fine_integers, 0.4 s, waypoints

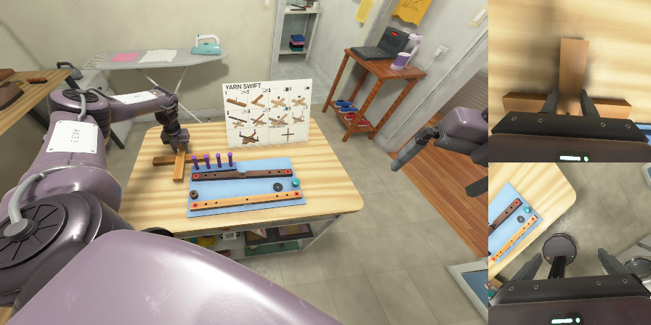R 454 -189 376, 0 0 -100, 0 -100 0, 110. L 484 575 28, 0 0 -100, 57 -82 1, 39. Base. Head 28 51. Camera 123 39 642, 56 30 -78, 47 -88 0
45354,-18851,37557,31406,3,-28,11000,48354,57462,2809,29928,9386,40,3934,0,0,0,4916,8835

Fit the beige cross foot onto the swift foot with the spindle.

45363,-18901,37548,31422,6,-14,11000,48335,57433,2140,29967,9255,0,2953,6,-20,-7,4913,8835
